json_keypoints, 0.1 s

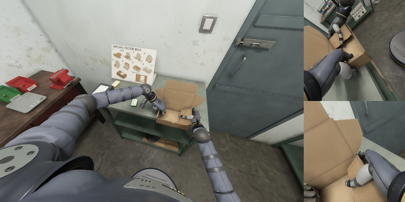R 563 -103 882, 55 67 -50, 77 -63 0, 80, tips 15 -1 124, 21 95 125, 4 94 125, -12 95 121, -28 96 107. L 516 75 861, 1 4 -100, 4 100 4, 3, tips 18 -39 122, 25 -57 124, 3 -57 123, -12 -57 120, -28 -56 109. Base. Head 15 50. Camera 120 21 1473, 62 17 -76, 26 -97 0
{"right": {"points": [497.6, -183.4, 942.1, 524.3, -71.2, 881.8, 602.0, -134.8, 881.6], "thumb": [14.9, -1.1, 124.1], "index": [21.1, 94.8, 125.4], "middle": [4.3, 93.9, 125.0], "ring": [-12.3, 95.0, 121.4], "little": [-28.0, 96.1, 106.6]}, "left": {"points": [514.2, 70.4, 981.1, 516.2, 86.8, 861.7, 515.3, 63.9, 860.8], "thumb": [17.5, -38.7, 122.2], "index": [24.9, -56.7, 124.5], "middle": [3.3, -56.6, 123.1], "ring": [-12.3, -57.1, 120.1], "little": [-27.5, -55.6, 109.2]}, "base": [0.0, 0.0, 0.000], "head": [0.262, 0.873]}

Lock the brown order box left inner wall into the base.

{"right": {"points": [511.5, -204.4, 950.3, 519.6, -88.5, 892.3, 603.5, -140.7, 884.4], "thumb": [14.0, -1.0, 124.0], "index": [21.7, 93.9, 125.2], "middle": [4.3, 94.1, 125.0], "ring": [-12.2, 94.4, 121.3], "little": [-27.9, 96.1, 106.6]}, "left": {"points": [515.5, 68.8, 971.5, 517.0, 84.6, 852.2, 516.2, 64.7, 851.2], "thumb": [20.9, -72.5, 102.7], "index": [19.8, -38.3, 115.9], "middle": [4.1, -48.6, 119.9], "ring": [-12.2, -55.5, 119.9], "little": [-27.3, -53.9, 108.8]}}
